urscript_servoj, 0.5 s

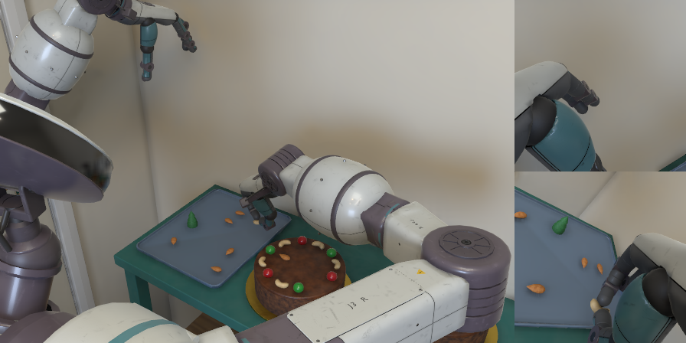R joints 120 32 -96 101 71 -46 13, 764 72 939, 16 -2 -99, 48 88 6, 0, tips 24 43 133, 28 70 135, 9 55 81. L joints 103 47 -27 101 57 -98 22, 790 345 1290, 22 -1 -97, -97 12 -22, 119, tips 22 14 152, 30 -130 154, 6 -130 154. Torso joints 405. Camera -131 -520 1726, 71 48 -52, 55 -84 -2
servoj([2.0869, 0.5549, -1.6761, 1.7678, 1.2423, -0.7974, 0.2341]) # right
rq_move(255) # right
set_thumb([0.024, 0.043, 0.133]) # right
set_index([0.028, 0.070, 0.135]) # right
set_middle([0.009, 0.055, 0.081]) # right
servoj([1.7904, 0.8269, -0.4665, 1.7647, 0.9869, -1.7023, 0.3834]) # left
rq_move(0) # left
set_thumb([0.022, 0.014, 0.152]) # left
set_index([0.030, -0.130, 0.154]) # left
set_middle([0.006, -0.130, 0.154]) # left
set_torso([0.405])

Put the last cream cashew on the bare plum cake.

servoj([2.1187, 0.8027, -1.6768, 1.9889, 1.2550, -0.8307, 0.2367]) # right
set_thumb([0.025, 0.046, 0.132]) # right
set_index([0.028, 0.067, 0.133]) # right
set_middle([0.009, 0.054, 0.082]) # right
servoj([1.7909, 0.8269, -0.4674, 1.7644, 0.9862, -1.7031, 0.3830]) # left
